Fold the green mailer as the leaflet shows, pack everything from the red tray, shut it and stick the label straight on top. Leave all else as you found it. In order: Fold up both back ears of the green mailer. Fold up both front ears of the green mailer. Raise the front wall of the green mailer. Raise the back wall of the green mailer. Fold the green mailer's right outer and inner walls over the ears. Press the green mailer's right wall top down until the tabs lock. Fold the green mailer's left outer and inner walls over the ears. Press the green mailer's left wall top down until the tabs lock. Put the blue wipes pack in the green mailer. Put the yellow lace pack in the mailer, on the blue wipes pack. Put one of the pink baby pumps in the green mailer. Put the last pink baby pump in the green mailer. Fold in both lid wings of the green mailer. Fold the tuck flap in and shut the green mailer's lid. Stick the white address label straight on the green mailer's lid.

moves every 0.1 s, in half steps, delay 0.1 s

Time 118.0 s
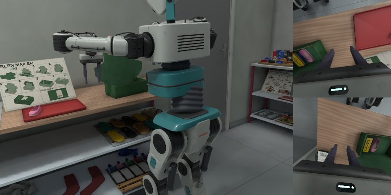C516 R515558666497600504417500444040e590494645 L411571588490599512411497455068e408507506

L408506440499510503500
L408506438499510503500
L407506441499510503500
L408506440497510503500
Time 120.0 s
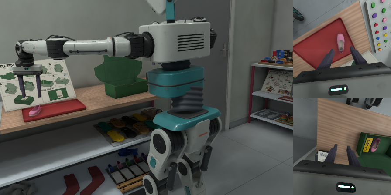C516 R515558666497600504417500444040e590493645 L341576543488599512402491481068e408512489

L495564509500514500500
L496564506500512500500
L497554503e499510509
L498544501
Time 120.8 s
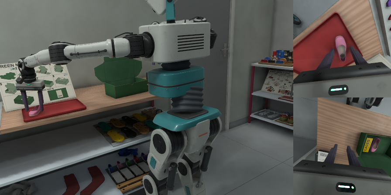C516 R515558666497600504417500444040e590494645 L340597545490599513401491491068e408518493

hold
L500500500500500500497
hold
hold
L500500500500500500497
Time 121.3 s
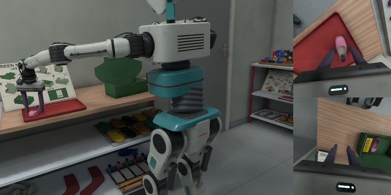C516 R515558666497600504417500444040e590494645 L340598545490599513401491491065e408518494

hold
L500500500500500500497
hold
L500500500500500500497
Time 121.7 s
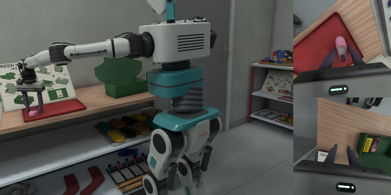C516 R515558666497600504417500444040e590494645 L340598545490599513401491491059e408518494

hold
L500500500500500500497
hold
L500500500500500500497
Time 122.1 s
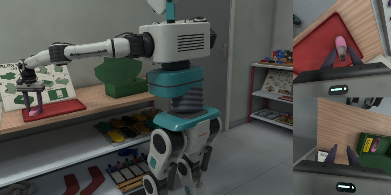C516 R515558666497600504417500444040e590494645 L340598545490599513401491491053e408518494

hold
L500500500500500500497
hold
L500500500500500500497
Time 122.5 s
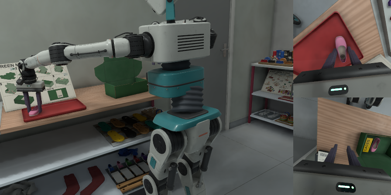C516 R515558666497600504417500444040e590494645 L340598545490599513401491491047e408518494

hold
L500500500500500500497
hold
L500500500500500500497
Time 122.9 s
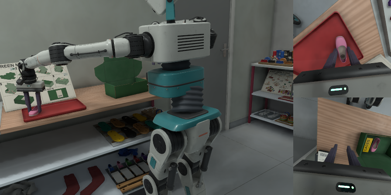C516 R515558666497600504417500444040e590494645 L340598545490599513401491491042e408518494

hold
hold
L500500500500500500497
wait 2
L500494500500500500497
L500486500
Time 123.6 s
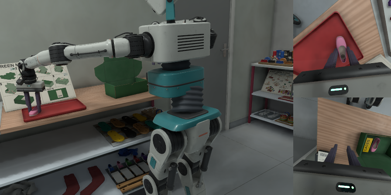C516 R515558666497600504417500444040e590494645 L340598545490599513401491491038e408518494

L500468500
L500450500
L500436500500500500497
L500432500
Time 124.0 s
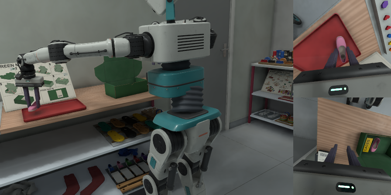C516 R515558666497600504417500444040e590494645 L340590545490599513401491491037e408516492

L500446500
L500464500
L500484500
L500494500500500500497
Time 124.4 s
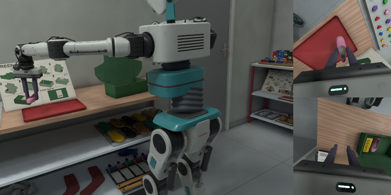C516 R515558666497600504417500444040e590494645 L340579545490599513401491491036e408513492

hold
hold
L512500508500498500500
L529498518500494500500
L550492533500490500500
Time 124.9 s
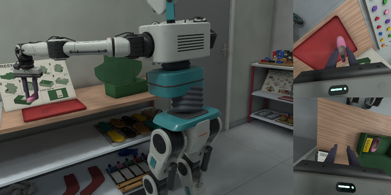C516 R515558666497600504417500444040e590494645 L341579546490599513401491490035e408512491

L570490545500486500500e504490479
L585488554499484498500e506486482
L588488557501484497500
L588488557501482497500
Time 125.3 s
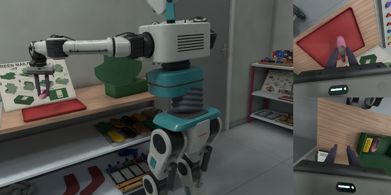C516 R515558666497600504417500444040e590494645 L355577555488599512402490481034e409511487

L591488558501482497500
L591488558500482500500
L591488558500482500500
L589488559499482498500
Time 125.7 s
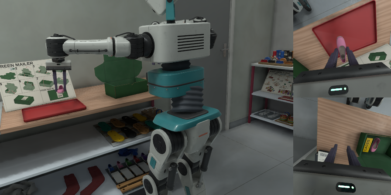C516 R515558666497600504417500444040e590494645 L375575567486599510406490468034e408510489

L588488557501482497500e496484543
L588488557501482497500e497482551
L591488558499482498500e499482561
L591488558499482498500
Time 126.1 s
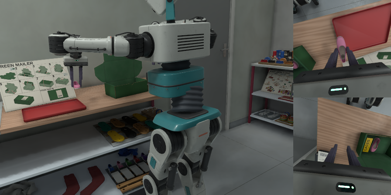C516 R515558666497600504417500444040e590493645 L394572579485599509411491455034e407507498

L589488559502484499500
L588490561502486499500
L584492563499490498500
L582492568499494498500e521488589
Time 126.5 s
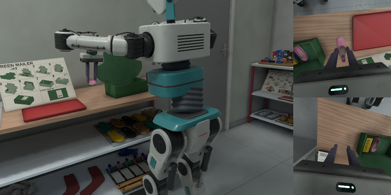C516 R515558666497600504417500444040e590494645 L414569592485599507417491445034e409504514

L580494573e528486588
L578496574e533490586
L576496575e539494585
L576496575e548492586
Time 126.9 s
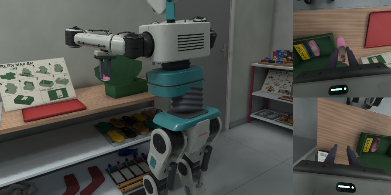C516 R515558666497600504417500444040e590493645 L432568607485599506419491443034e415502533

L575502571
L556532557
L534568540
L509590518
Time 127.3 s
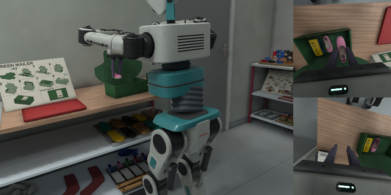C516 R515558666497600504417500444040e590494645 L447570622485599505419491443034e425502550

L493592503
L488580496e495534498
L492564497
L497546499
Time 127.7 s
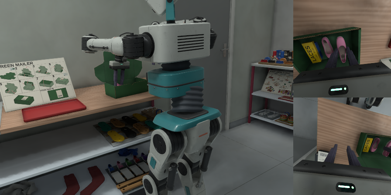C516 R515558666497600504417500444040e590494645 L447589624485599506419491443034e426512552

L497536499
L500522500
L502514499500500500518
L500506500
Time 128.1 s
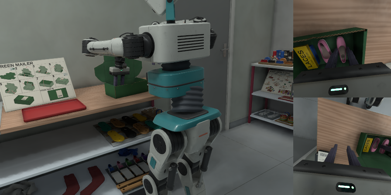C516 R515558666497600504417500444040e590494645 L447597623485599506419491443034e426516553

hold
hold
hold
hold
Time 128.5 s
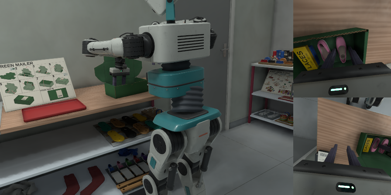C516 R515558666497600504417500444040e590494645 L447598623485599506419491443052e426516553

L500496500
L500486500
L501468502
L504442500
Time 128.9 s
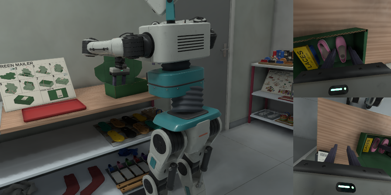C516 R515558666497600504417500444040e590494645 L447597623485599506419491443052e426516552

R500500500500502500500 L507418497
R498496501496510502500 L510402494e500444496
R496492502492522501500 L511398489498506501497
R493488503486540502500 L497404477497528499500
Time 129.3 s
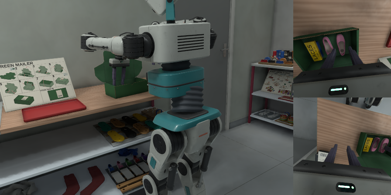C516 R515558666497600503416499446040e590494645 L448581623485599506418491443052e426507551

R487484505482558503500 L479414465495552498500
R483478505478568505500 L465428456492568497500
R483476505476572504500e488494498 L459442454490578496500
R483478507474572504500 L454448461490582496500
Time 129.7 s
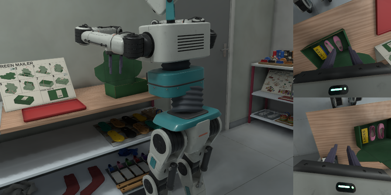C516 R513554667493599492402492484040e587494646 L445562616489599508404491474052e421499543

R480478508474572506500 L449450471490582497497
R479478511474572506500 L446452483490582497500e495484483
R476478514476574504500 L443452498490582497497
R470480517476574504500 L437452511490582497500
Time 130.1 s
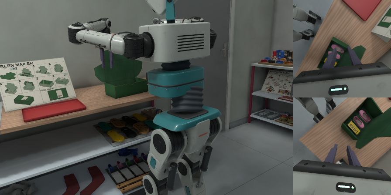C516 R508549669481596479408490539040e586494646 L434550610496600506406494535046e417497535

R462484522476568504500 L435460520491578499497
R450494531482550503500 L437482541494558500500
R444506536490530502500 L442504558496534502500
R454510530496514502500 L457514552498514501500
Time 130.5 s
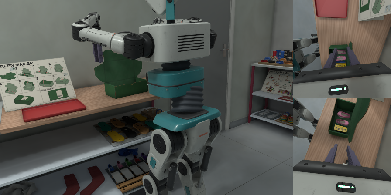C516 R500546674467591475438499578040e582495646 L421542614500600501437500578040e421495542

R471508518 L476514536501504502500
R486502508 L490508517
hold
hold
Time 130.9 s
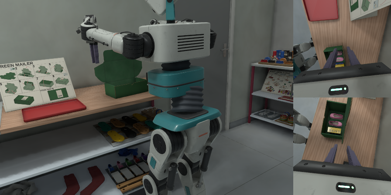C516 R493547678465591476442500582040e573496646 L414545622501600500443501582040e428496551

hold
hold
hold
R491522495e496500502 L501516502500498500500
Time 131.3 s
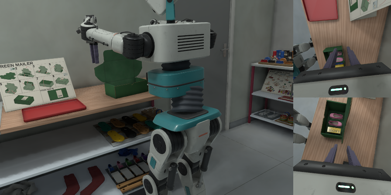C516 R493548678465591476442499582040e573496646 L414545623500600500442500582040e428496551

R483544490497500499500 L499532503497496499482
R474560485497498497500 L496546502497496497500
R473566483497498497482 L499552503497496497500e497518499
R479554485 L500540500
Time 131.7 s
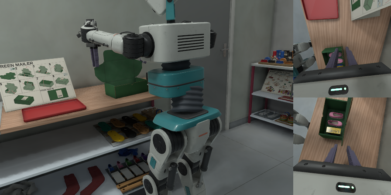C516 R489557676467591474442502581040e571499646 L414552623501600499440502580023e427499552

R487534490500500500460 L500524500500500500478
L500510500
R499504498 L500504500
hold
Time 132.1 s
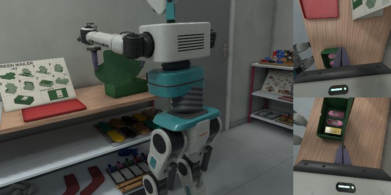C516 R487563674467591474442502581002e569502646 L414556623501600498440502580002e427501551

R500502500500502500500 L501504502500498500500
R502502495503512501500 L504504498503494501500
R508502488503524503500 L506504493503486503500
R511502480503536501500 L513504488503470503500
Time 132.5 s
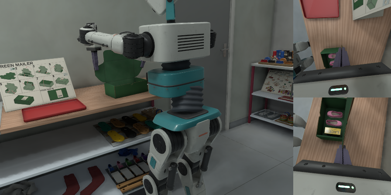C516 R487563673465591477447501585002e571502647 L414556622500600499438501578002e426501550

R512502476500546500500 L517504484500454500500
R509502470499556498500 L524504484500444500500
R507504465499562498500 L528504484500438500500
R503504460500566500500 L533504486500432500500
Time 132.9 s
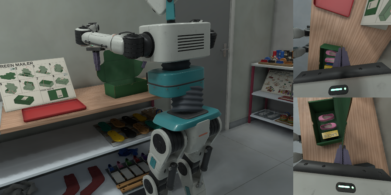C516 R489563668458590493482499598002e586497647 L418556619499600501415499552002e422501545

R500504459500568500500e512446482 L536504487502430499500e491494484
R494504459501566502500e490440480 L537506491502432499500e494492485
R490506461501566502500e468442481 L536506494503432501500
R487506462502564504500 L538506497504434500500
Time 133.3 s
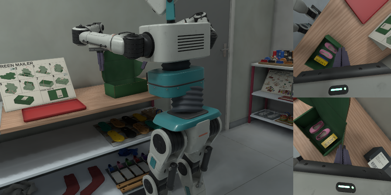C516 R489564659458589517532498595002e591486643 L426557617498600503400498504002e419500541

R485508463502562504500e441472488 L537508500506436500500
R482510466503560507500e434488492 L536510503509438501500
R482512471506556508500 L534512503513444501500
R483514475507546512500 L529514501517454504500
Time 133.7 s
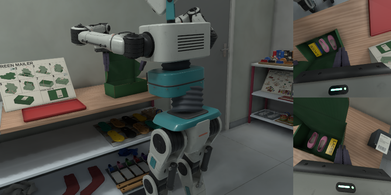C516 R486565652464585538571498570002e580479640 L433558617494599509410498457002e418500539

R489516479511536515500 L524516496520464507500
R495520483515524515500 L520520492523476510500
R501524487519514516500 L517524489525486514500
R504526490522506517500 L514526486526494515500
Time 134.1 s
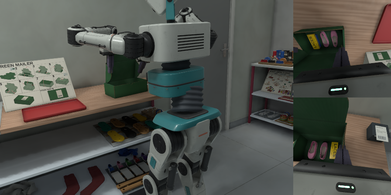C516 R484568648465575556586502551002e567478638 L438561615484596523422502437002e415500534

R505528491522502517500e456528499 L512528487525498518500e488506470
R506526493521502515500 L508526488522500517500
R504524494518502512500 L506524489519500516500
R503518497514500507500 L505520491513502512500
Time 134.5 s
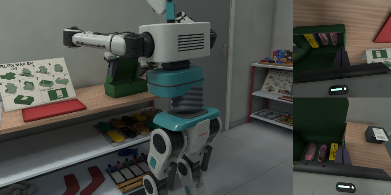C516 R485573646456557569586505551002e558485638 L441567612472587540423504437002e412502528

R504514498510498503500 L502514495507502508514
R502508499 L498506496502502504500
R500504500499498498500
L500496494
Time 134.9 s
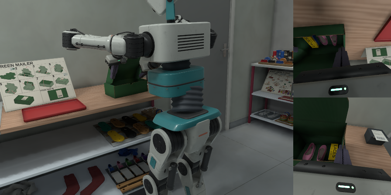C516 R486575645454550573585504552002e553490638 L441569611468583546421504438002e412505526

L502486488500500500500
L509466481
L513450473498502501534
L504442472488524503500
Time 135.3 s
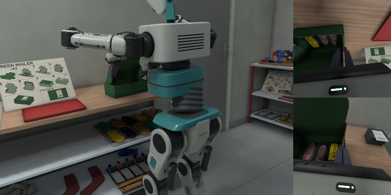C516 R486575645453551572585504552002e553489638 L442564608468583546421504438026e411503524

L487440473478550505500
L477440475474564504500
L476442478472568505500e497478451
L478446489472568505500e503478481
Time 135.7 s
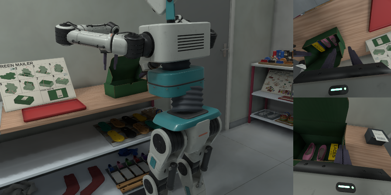C516 R486575645453551572585504552002e553489638 L439551602482589542404494471050e410498513

L480450499472568505530e506480510
L483458516473568507500
L483464533473566507500
L483472548473566507500
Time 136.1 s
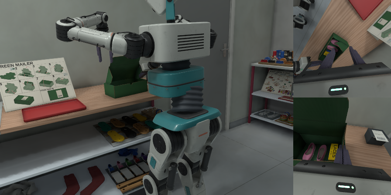C516 R486575645453551572585504552002e553489638 L435540603496596529403489523071e411493514

L482474555473568507500
L486476562473566507500
L494478565475564508500
L518490566481550508500
